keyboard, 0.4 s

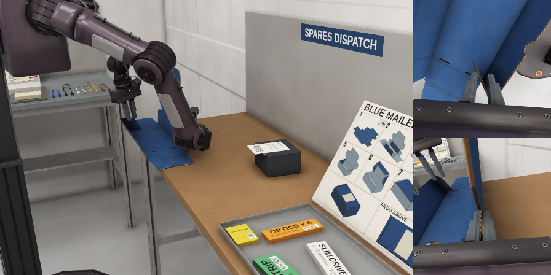R -112 544 1558, -36 23 90, 93 6 36, 3. L -309 512 1693, 13 99 5, -72 13 -69, 16. Base. Camera 1447, -1 34 94, 100 3 0

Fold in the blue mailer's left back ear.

R> x3 L> a3 r24 w1 z7
